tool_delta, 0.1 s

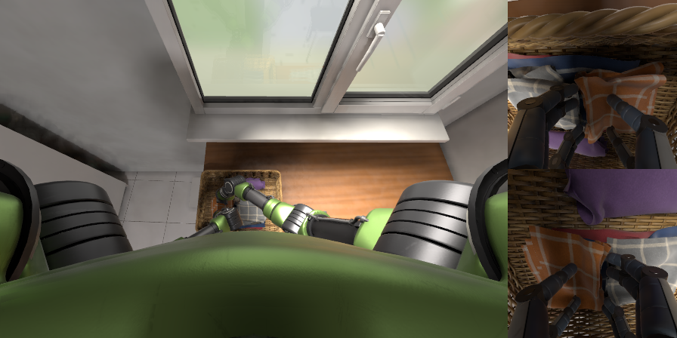R -125 1014 207, 10 99 -7, 99 -9 12, 42, tips 0 -31 145, 12 29 147, -12 27 147. L -124 1014 124, 15 98 12, -98 14 13, 40, tips 0 30 146, 12 -28 146, -12 -27 146. Base. Head 0 69. Camera 1072, 0 93 36, 100 0 0

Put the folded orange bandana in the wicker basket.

R500499492501501500503t500499500i500501500m500504500 L500501493498500500502t500500500i500499500m500498501 B500500500
